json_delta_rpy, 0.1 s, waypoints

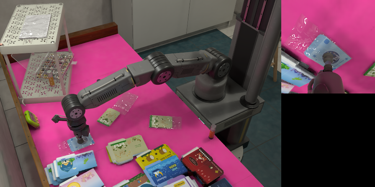R 720 9 -1, 0 0 -100, -56 -83 0, 0. Base. Camera 880 796 953, -36 -65 -67, -87 49 0

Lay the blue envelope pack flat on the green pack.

{"arm": {"position": {"x": -3.1, "y": 0.6, "z": 25.0}, "rotation": {"roll": 0.0, "pitch": 0.0, "yaw": 0.1}}, "base": {"forward": 0.0, "left": 0.6, "turn_left": 0.0}}
